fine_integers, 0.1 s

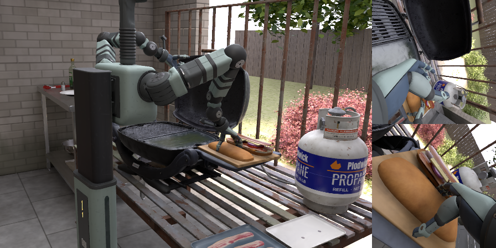R 453 -196 292, 0 -1 -100, 99 -11 0, 81, tips 13 -19 98, 17 98 99, 3 99 100, -10 99 97. L 466 117 658, 68 -73 1, -48 -43 77, 39, tips 12 -4 104, 13 -74 105, 6 -37 62, -8 -34 55. Base. Camera -675 -1244 772, 62 75 -24, 77 -64 2
45267,-19558,29226,23342,20964,-67,8060,1299,-1923,9825,1746,9813,9880,340,9884,10020,-1030,9884,9675,46613,11667,65835,16743,439,11214,3920,1238,-374,10445,1272,-7443,10506,551,-3667,6235,-799,-3376,5494,0,0,0

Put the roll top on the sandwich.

44731,-19554,29070,23351,20973,-42,8060,1308,-1963,9840,1740,9832,9870,345,9907,10003,-1037,9880,9681,46597,11645,65844,16735,427,11227,3924,1213,-349,10494,1263,-7492,10468,553,-3675,6175,-797,-3376,5504,-1,-4,2
